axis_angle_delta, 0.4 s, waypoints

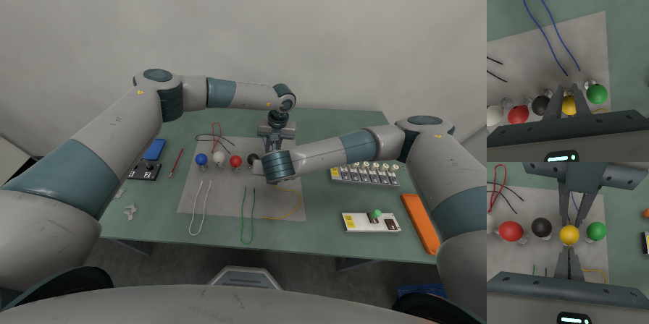R 525 -73 57, 50 -4 -87, -9 -100 0, 3. L 609 -79 57, -7 0 -100, -9 -100 1, 24. Base. Camera 130 4 647, 60 4 -80, 7 -100 0

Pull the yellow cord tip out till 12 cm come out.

right position: 0.0 0.0 0.0; gripper: 0.0
left position: 0.0 0.0 0.0; gripper: 0.0
base: 0.0 0.0 0.0
